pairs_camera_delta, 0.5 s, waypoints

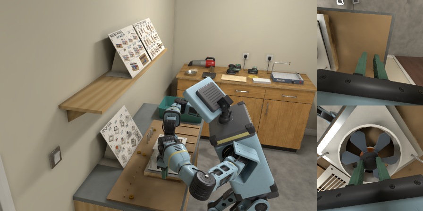R 67 311 1767, -1 91 41, -70 28 -65, 29. L 34 379 1471, -2 91 41, -41 36 -84, 17. Base. Camera 1141, 2 -91 -42

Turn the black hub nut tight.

R: position x=-1 y=+0 z=+0 rotation rx=-0.9 ry=+37.8 rz=+17.2 grip=-29 | L: position x=+0 y=+0 z=+0 | base forward=+0 left=+0 turn_left=+0.0
